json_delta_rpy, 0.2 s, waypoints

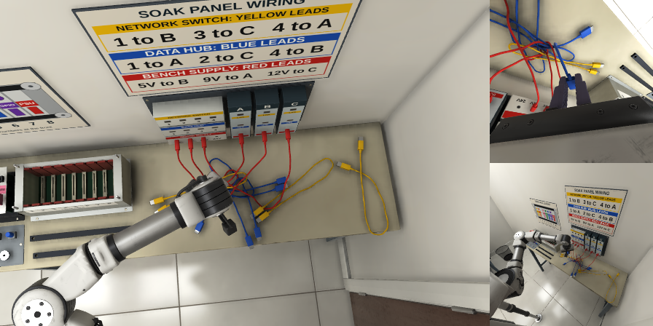R 697 -104 141, 22 17 -96, -62 79 0, 15. Base. Camera 491 -165 1189, 24 -6 -97, -25 -97 0

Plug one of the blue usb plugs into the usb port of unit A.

{"arm": {"position": {"x": 35.6, "y": -47.1, "z": 28.1}, "rotation": {"roll": 0.5, "pitch": -1.1, "yaw": -16.2}, "grip": 0.00}, "base": {"forward": -0.1, "left": 0.0, "turn_left": 0.0}}
